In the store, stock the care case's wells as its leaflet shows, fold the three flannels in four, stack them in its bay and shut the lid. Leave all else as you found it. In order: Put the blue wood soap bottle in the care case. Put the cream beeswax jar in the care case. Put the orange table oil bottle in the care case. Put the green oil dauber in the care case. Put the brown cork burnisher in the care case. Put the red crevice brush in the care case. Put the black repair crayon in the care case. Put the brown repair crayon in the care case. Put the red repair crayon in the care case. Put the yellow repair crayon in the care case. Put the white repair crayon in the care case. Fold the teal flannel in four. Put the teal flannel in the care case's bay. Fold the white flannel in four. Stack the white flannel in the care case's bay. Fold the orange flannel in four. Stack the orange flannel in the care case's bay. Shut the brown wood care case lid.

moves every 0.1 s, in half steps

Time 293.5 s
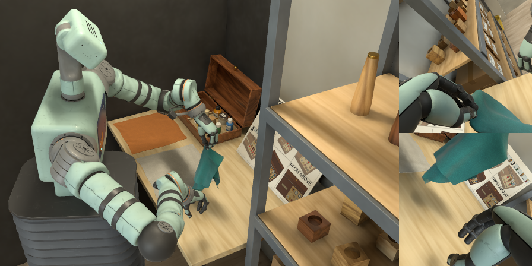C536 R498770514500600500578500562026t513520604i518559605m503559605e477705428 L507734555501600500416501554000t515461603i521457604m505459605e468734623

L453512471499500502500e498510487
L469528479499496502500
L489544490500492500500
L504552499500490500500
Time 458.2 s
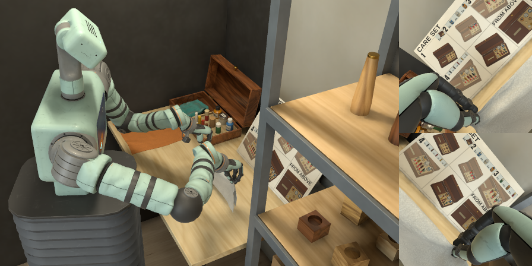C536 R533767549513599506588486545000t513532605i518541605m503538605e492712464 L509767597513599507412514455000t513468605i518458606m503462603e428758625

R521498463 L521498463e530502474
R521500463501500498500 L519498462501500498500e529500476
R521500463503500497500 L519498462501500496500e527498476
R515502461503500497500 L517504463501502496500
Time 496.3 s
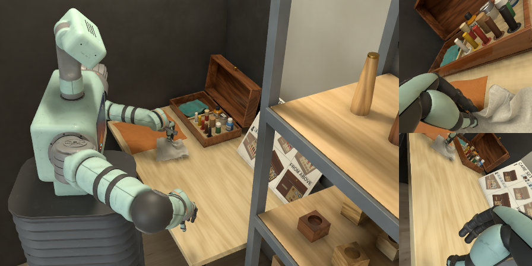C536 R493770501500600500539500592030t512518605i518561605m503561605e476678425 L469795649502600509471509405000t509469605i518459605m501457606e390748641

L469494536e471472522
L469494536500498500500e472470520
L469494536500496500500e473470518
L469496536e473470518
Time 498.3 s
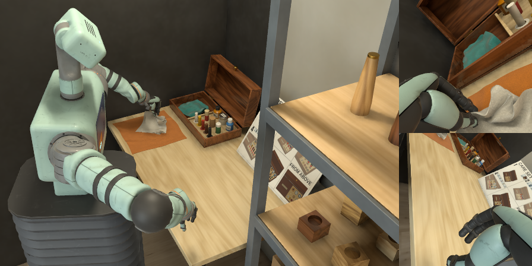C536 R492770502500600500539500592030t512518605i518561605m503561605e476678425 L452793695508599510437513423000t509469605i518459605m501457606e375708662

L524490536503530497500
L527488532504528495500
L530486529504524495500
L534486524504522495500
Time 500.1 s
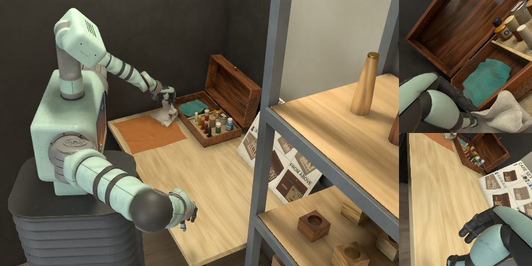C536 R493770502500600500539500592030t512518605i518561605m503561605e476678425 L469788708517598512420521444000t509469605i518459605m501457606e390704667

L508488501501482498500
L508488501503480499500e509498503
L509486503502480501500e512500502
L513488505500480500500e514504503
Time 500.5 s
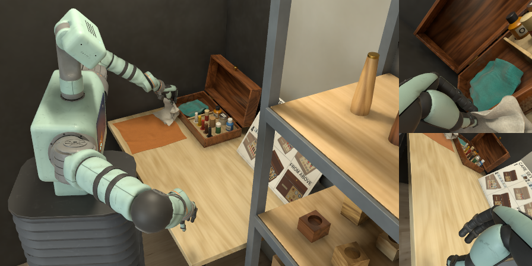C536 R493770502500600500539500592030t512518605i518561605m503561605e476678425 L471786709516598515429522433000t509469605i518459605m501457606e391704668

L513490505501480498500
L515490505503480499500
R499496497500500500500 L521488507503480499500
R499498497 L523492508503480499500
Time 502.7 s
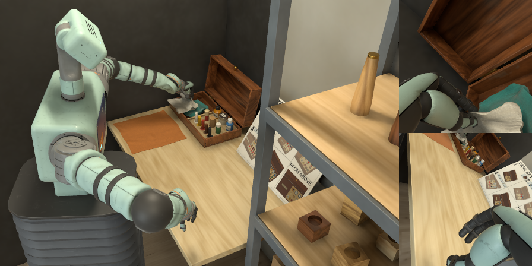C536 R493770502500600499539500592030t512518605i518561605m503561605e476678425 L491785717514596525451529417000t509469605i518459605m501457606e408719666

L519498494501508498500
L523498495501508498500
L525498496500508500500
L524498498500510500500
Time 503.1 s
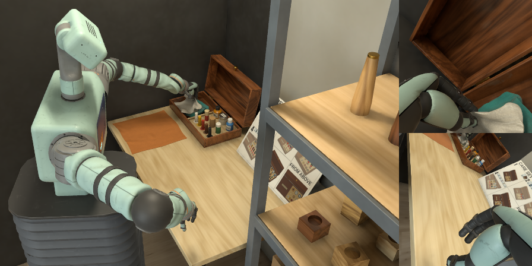C536 R493770502500600499539500592030t512518605i518561605m503561605e476678425 L496785716516596524447529420000t509469605i518459605m501457606e412721665

L524500498501510498500
L523502500501510498500
L523502500500510500500
L523504501500508500500
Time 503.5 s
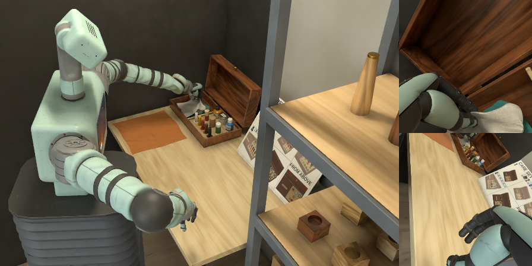C536 R493770502500600499539500592030t512518605i518561605m503561605e476678425 L502786717518596523441529425000t509469605i518459605m501457606e417722664

L520506503500508500500
L520508505498508499500
L520508505498508499500
L515510505500506500500
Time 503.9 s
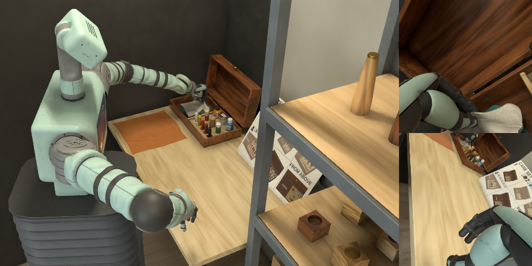C536 R493770502500600499539500592030t512518605i518561605m503561605e476678425 L507789718519596521436528428000t509469605i518459605m501457606e423723663

L511510506499504502500
L507506504499504502500
L503502503
hold
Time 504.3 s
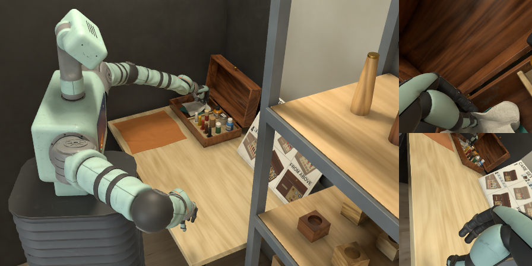C536 R493770502500600499539500592030t512518605i518561605m503561605e476678425 L509792719519596520434527430000t509469605i518459605m501457606e427723662

hold
L499496497
hold
hold
hold
L499496497
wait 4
L499500497497504503500
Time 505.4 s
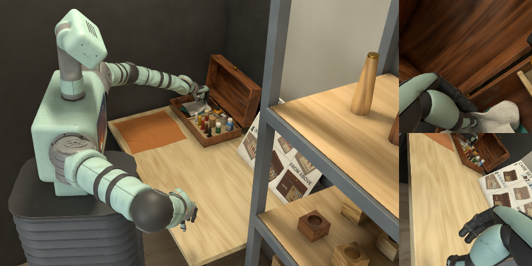C536 R493770502500600499539500592030t512518605i518561605m503561605e476678425 L509792719519596520434527430000t509469605i518459605m501457606e428723662

L498504499494508506500e525478502
L497506503494510506500
L496502505496508505500
L497496503497504503500
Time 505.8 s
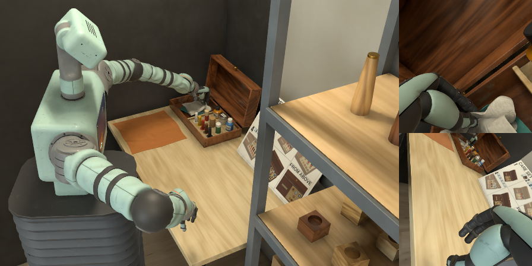C536 R493770502500600499539500592030t512518605i518561605m503561605e476678425 L509794720516598515429522433000t509469605i518459605m501457606e433719662

hold
hold
hold
Lt507472487i498516492m503508495
Lt505487495i499503498m502500498
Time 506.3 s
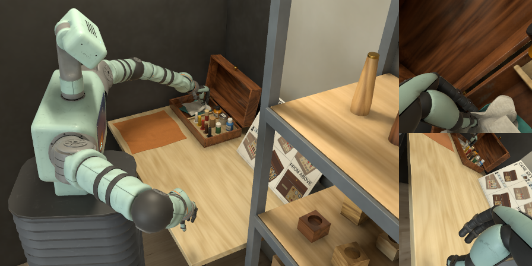C536 R493770502500600499539500592030t512518605i518561605m503561605e476678425 L509793720515598514428521433000t509469605i518459605m501457606e433718662

Lt504505498i500487500m501488499
Lt504512499i500481501m501486499
Lt504514499i500480499m502485499
Lt501511500i500489500m501491500
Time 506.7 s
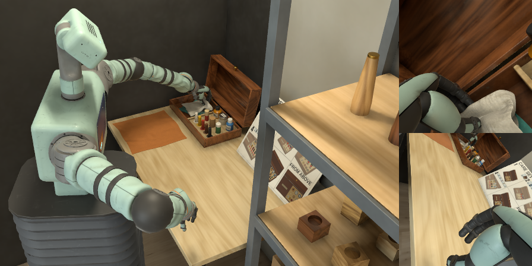C536 R493770502500600499539500592030t512518605i518561605m503561605e476678425 L509793720515598514428521433021t513477604i518443606m503443605e433718662

Lt500504500i500497499m500497500
Li500501500
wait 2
Lt500496500
Lt501490498i500504499m500502499
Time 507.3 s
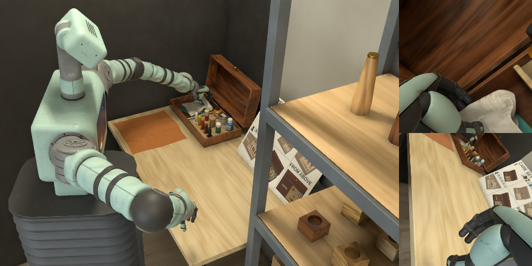C536 R493770502500600499539500592030t512518605i518561605m503561605e476678425 L509793720515598514428521433027t513480604i518440605m503440605e433718662

Lt501485497i500508499m501504499
Lm501504499
Lt499507502i500497501m500499501
hold
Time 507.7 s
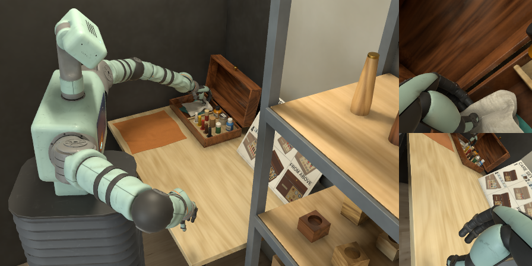C536 R493770502500600499539500592030t512518605i518561605m503561605e476678425 L509793720515598514428521433016t513472603i518445605m504442605e433718662

hold
hold
hold
L499492497506500496500
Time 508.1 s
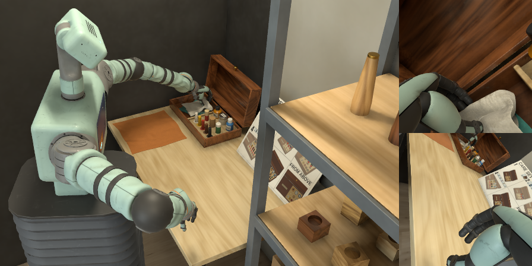C536 R493770502500600499539500592030t512518605i518561605m503561605e476678425 L509793720516598514428521434026t512480605i518441605m503441605e433718662

L501484498510502489500
L503474499514502484500
L501464498514502484500
L497456497510502489500
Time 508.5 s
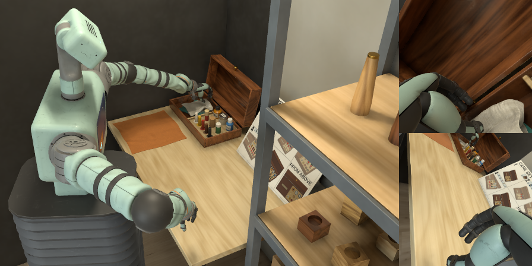C536 R493770502500600499539500592030t512518605i518561605m503561605e476678425 L510788720526594523430534437026t512480605i518441605m503441605e426723662

L492452493506504494500
L484458484500506500500e468464521
L476468477496506505500
L471472473494508506500
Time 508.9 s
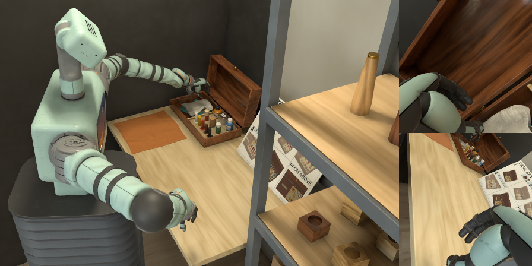C536 R493770502500600499539500592030t512518605i518561605m503561605e476678425 L506780717526594522427534440026t512480605i518441605m503441605e418716666

L470472471494508506500
L470474469494508506500
L470474469494508506500
L470474471494508506500
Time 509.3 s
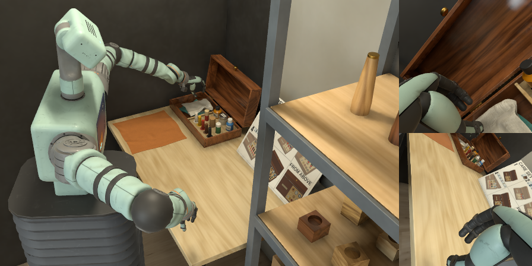C536 R493770502500600499539500592030t512518605i518561605m503561605e476678425 L500775711522596516422528443026t512480605i518441605m503441605e411706669

L468476470496508507500
L466480469496508507500
L467484468496508507500
L467486468496508507500
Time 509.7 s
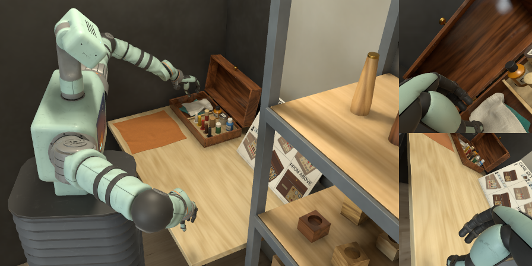C536 R493770502500600499539500592030t512518605i518561605m503561605e476678425 L493771704518598512418522447026t512480605i518441605m503441605e406696671

L466486469496506507500
L464488469496506507500
L465488467496508507500
L465488467496508505500
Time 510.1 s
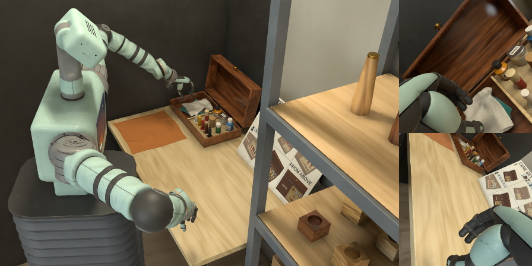C536 R493770502500600499539500592030t512518605i518561605m503561605e476678425 L486769697514599509414516451026t512480605i518441605m503441605e403686670

L467488468496506505500
L470488471496506505500
L473490474496506505500
L479492480497504503500
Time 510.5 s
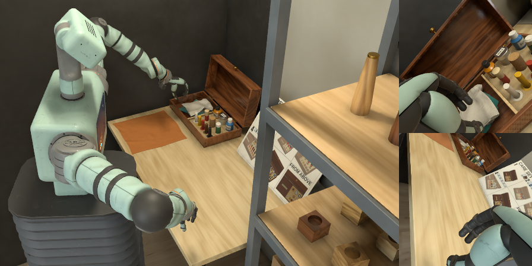C536 R493770502500600499539500592030t512518605i518561605m503561605e476678425 L480768691511599505412512455026t512480605i518441605m503441605e400679669

L484492484499504504500
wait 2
L498496499
hold
L497496497t500502500i500498500m500498500
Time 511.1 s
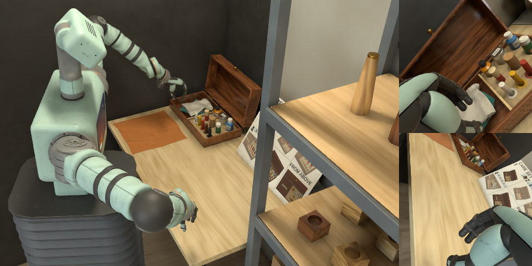C536 R493770502500600499539500592030t512518605i518561605m503561605e476678425 L478768690509599505411510456026t512480605i518441605m503441605e399677669

L493500489t500508500i500493500m500493500
L487506481t500513500i500487500m500487500e494504500
L484510471497500501500t500517500i500484500m500484500e489508501
L480514466t500519500i500482500m500482500e483514501
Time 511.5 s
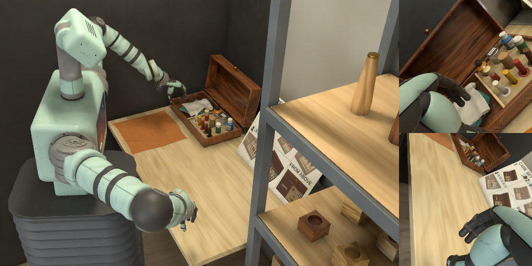C536 R493770502500600499539500592030t512518605i518561605m503561605e476678425 L476770686509600504411510456049t512491605i518429605m503429605e397678669

L477516461499498502500t501519499i500485500m500482500e481518500
L478518459499498504500i500490500m500486500e481520500
L480518459i500493498e481520500
L477518461t500503499
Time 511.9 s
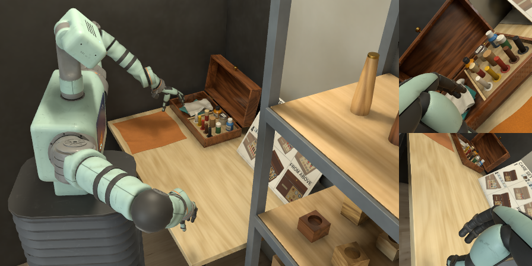C536 R493770502500600499539500592030t512518605i518561605m503561605e476678425 L472774678507600504411508455080t513509604i518414605m503411606e393683669

L477518461497500503500i500497499
L478518459
L478518459499500502500
L477520461499500502500
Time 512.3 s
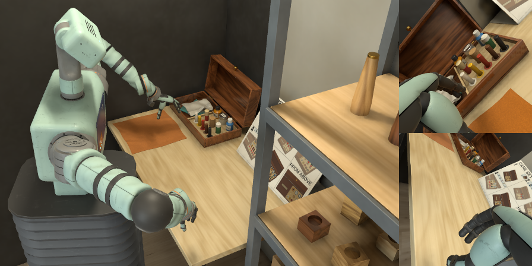C536 R493770502500600499539500592030t512518605i518561605m503561605e476678425 L467779669505600503411506455080t513511603i518411604m503410606e388689668

L479522461499500504500
L479522463
L480524466
L480528466497500501500
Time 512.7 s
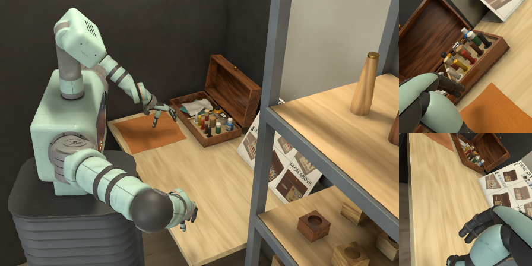C536 R493770502500600499539500592030t512518605i518561605m503561605e476678425 L463785661503600502411504455080t513511603i518411604m503410606e384696667

L482530466e490536492
L483530469
L483532469
L484534471
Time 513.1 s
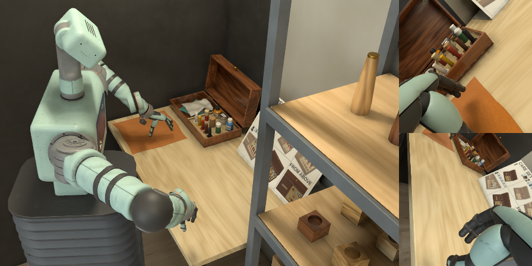C536 R493770502500600499539500592030t512518605i518561605m503561605e476678425 L459792654503600501411503454080t513511603i518411604m503410606e381705664

L488534479499500502500
L492530487
L494524494
L497516497
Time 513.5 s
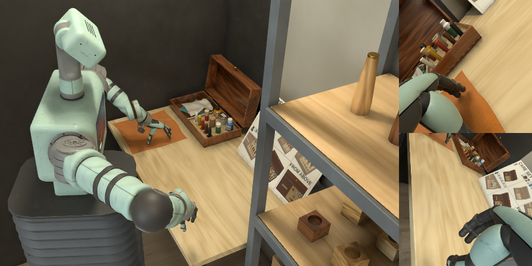C536 R493770502500600500539500592030t512518605i518561605m503561605e476678425 L458800651502600501411502454080t513511603i518411604m503410606e379713662

L496508499
hold
hold
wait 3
L499496502
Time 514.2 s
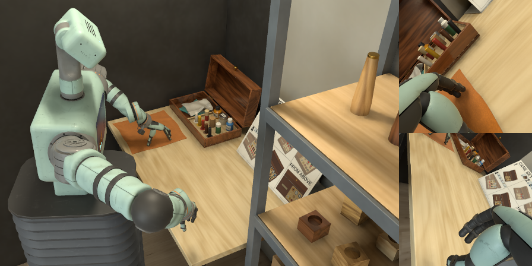C536 R493770502500600500539500592030t512518605i518561605m503561605e476678425 L457801651502600501411502454080t513511603i518411604m503410606e379714661

hold
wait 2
L498498499
L498500499
hold
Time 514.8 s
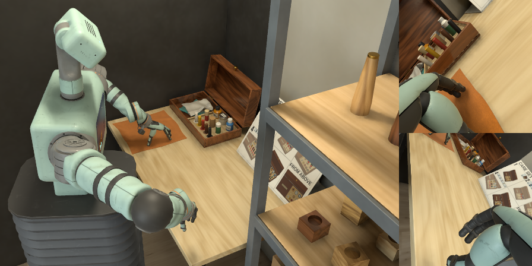C536 R493770502500600500539500592030t512518605i518561605m503561605e476678425 L457802651502600501411502454080t513511603i518411604m503410606e379714661

L498500499
L498500499
L499500497
L499500497
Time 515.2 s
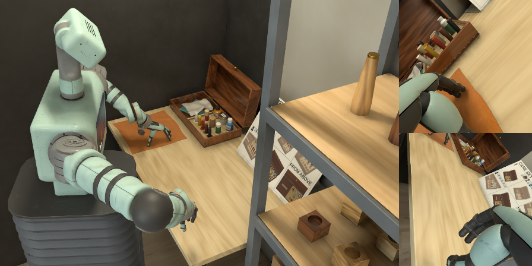C536 R493770502500600500539500592030t512518605i518561605m503561605e476678425 L457802651502600501411502454080t513511603i518411604m503410606e379715661

L500500500
hold
L498498499
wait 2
L499500496t500499500m500501499
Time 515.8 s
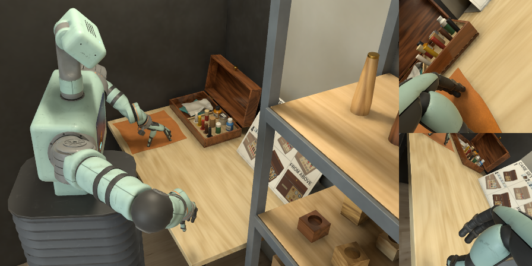C536 R493770501500600500539500592030t512518605i518561605m503561605e476678425 L457803651502600501411502454080t513511603i518411604m503410605e379715661

L505500487
L510500478m501501500
L514500471
L516498465t501498501
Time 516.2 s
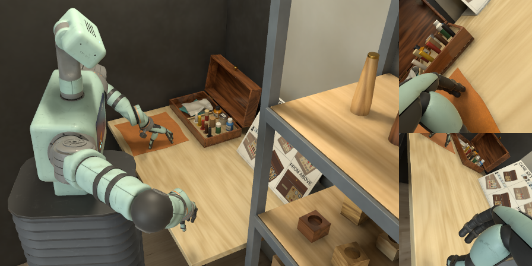C536 R493770501500600500539500592030t512518605i518561605m503561605e476678425 L460803646502600501411502454080t512511603i518411604m503410605e380719660

L517500463
L517500463t502498501
L517500463
L519500462
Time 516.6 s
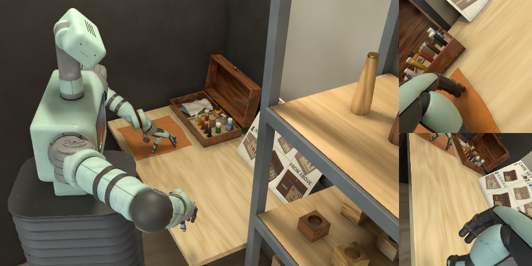C536 R493770501500600500539500592030t512518605i518561605m503561605e476678425 L464803639502600501411502454080t512511603i518411604m504410605e382725657

L517500462t503498500
L516500465
L515500469
L512500472
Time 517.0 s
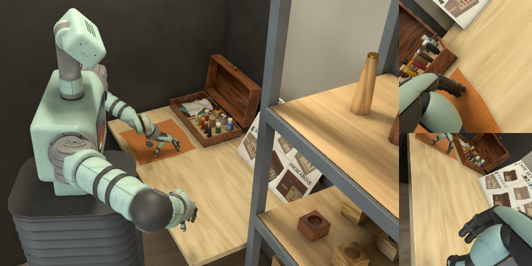C536 R493770501500600500539500592030t512518605i518561605m503561605e476678425 L468803632502600501411502454080t513510603i518411604m504410605e384732654

L510500478t502498501
L505500487t502498501m500501501
Lt502497501
Lt502496501
hold
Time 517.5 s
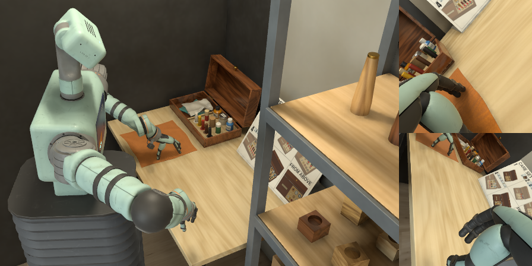C536 R493770501500600500539500592030t512518605i518561605m503561605e476678425 L469803629502600501411502454080t514507603i518411604m503410606e385735652

Lt501497500
Lt501498500
hold
hold
hold
hold
Lt500498500
Lm501502500
hold
Lt499499500
hold
hold
hold
hold
Lm500501500
Lt499499500
hold
hold
hold
hold
Lt499499500
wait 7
Lm500501501
hold
Lt499499500
hold
Lt499499500
hold
hold
hold
Lm499501500
hold
hold
Lm500501500
hold
hold
hold
hold
Lt500499500
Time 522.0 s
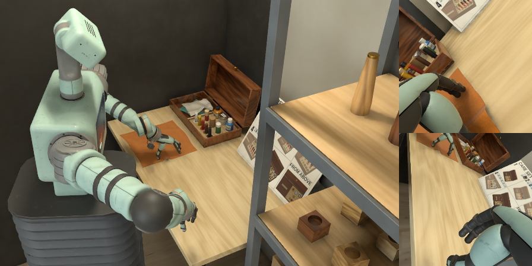C536 R493770501500600500539500592030t512518605i518561605m503561605e476678425 L469803629502600501411502455080t513506602i518411604m503410605e385735652

hold
hold
hold
Lt501500500
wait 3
L498500499m500501501
L503500492
L508500482
L514500471m501501500
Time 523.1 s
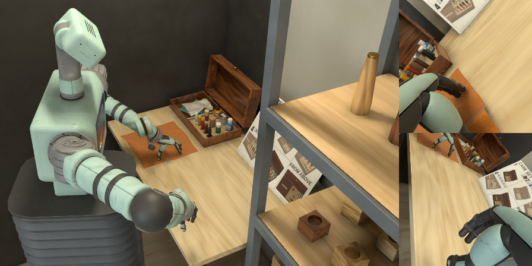C536 R493770501500600500539500592030t512518605i518561605m503561605e476678425 L471803627502600501411502454080t513506602i518411604m503410606e386737651

L517500462
L521500457
L522500455
L522500455
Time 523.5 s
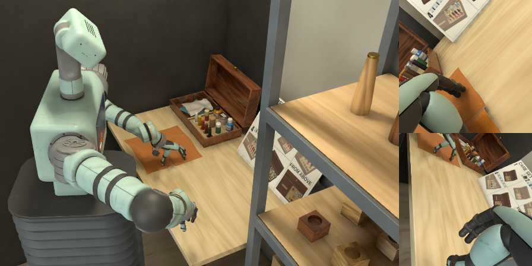C536 R493770501500600500539500592030t512518605i518561605m503561605e476678425 L475803617502600501411502454080t513506602i518411604m503410605e390744645

L524500455
L522500455
L522500453
L524500453
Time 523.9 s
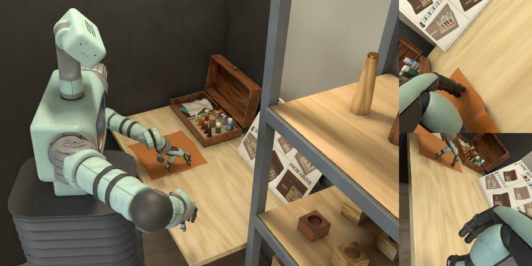C536 R493770501500600500539500592030t512518605i518561605m503561605e476678425 L481803608502600501411502454080t513506602i518411604m503410605e395752637

L522500453t502500500
L522500455
L522500455
L522500455
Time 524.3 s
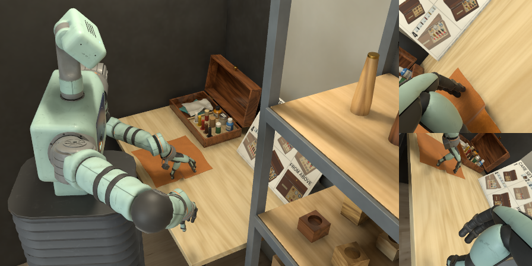C536 R493770501500600500539500592030t512518605i518561605m503561605e476678425 L486803598502600501411502454080t514507602i518411604m503410605e401758629

L522500455
L524500455
L524500455
L521500458t500499501
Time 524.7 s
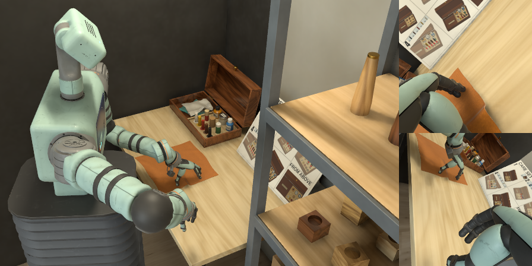C536 R493770501500600500539500592030t512518605i518561605m503561605e476678425 L491803588502600501411502454080t514507602i518411604m503410605e407762620

L517500463
L514500471
L510502478t501499500
L505502487
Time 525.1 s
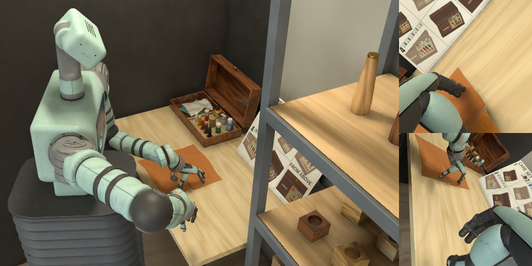C536 R493770501500600500539500592030t512518605i518561605m503561605e476678425 L494803582502600501411502454080t513507603i518411604m503410605e411764614

hold
Lt502498501
hold
hold
hold
Lt502499500
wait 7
Lt502499501
hold
hold
Lt502499500
